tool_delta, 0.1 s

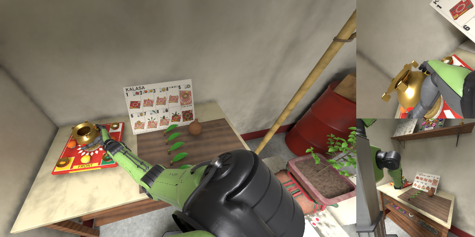R -477 595 460, -98 19 2, 2 2 100, 96, tips 15 -28 113, 21 122 114, 4 123 115, -13 123 111. Base. Head -50 45. Camera 1471, 0 71 71, 100 0 0

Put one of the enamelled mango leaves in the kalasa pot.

R506500474498500499500t500500500i501500500m500500500r500499501
